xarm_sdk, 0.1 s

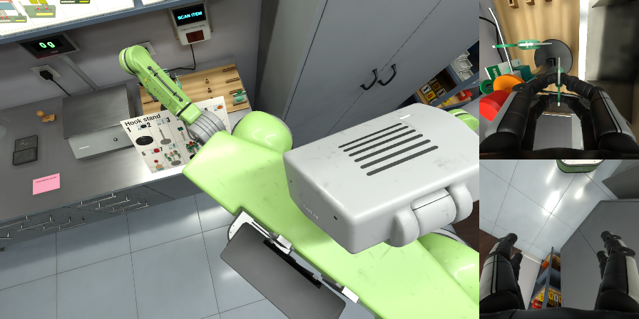R 579 -210 142, 0 0 -100, 0 100 0, 126, tips 18 -74 147, 18 74 147, -18 74 147, -18 -74 147. L 137 734 229, 13 14 -98, -66 -72 -19, 0, tips 19 6 146, 18 -7 146, -18 -6 146, -18 6 146. Base. Camera -86 114 1032, 23 21 -95, 62 -78 -2
right.set_servo_cartesian([578.7, -210.1, 142.4, -180.0, -0.1, 180.0])
right.set_gripper_position(850)
right.move_thumb(18.4, -73.8, 146.7)
right.move_index(18.4, 73.6, 146.7)
right.move_middle(-18.4, 73.6, 146.7)
right.move_ring(-18.4, -73.6, 146.7)
left.set_servo_cartesian([137.0, 734.2, 228.7, -169.1, 0.2, -42.4])
left.set_gripper_position(0)
left.move_thumb(18.5, 5.6, 145.9)
left.move_index(18.4, -6.6, 145.8)
left.move_middle(-18.4, -6.0, 146.4)
left.move_ring(-18.4, 6.3, 146.2)
base.move(0.0, 0.0, 0.0)

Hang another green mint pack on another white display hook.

right.set_servo_cartesian([578.7, -210.4, 142.4, -180.0, -0.1, 180.0])
left.set_servo_cartesian([140.7, 737.8, 228.7, -167.9, 0.6, -42.3])
left.move_thumb(18.5, -20.1, 129.4)
left.move_index(18.4, 29.4, 118.8)
left.move_middle(-18.4, 30.1, 121.4)
left.move_ring(-18.4, -30.6, 121.2)
base.move(-0.2, 0.0, 0.0)
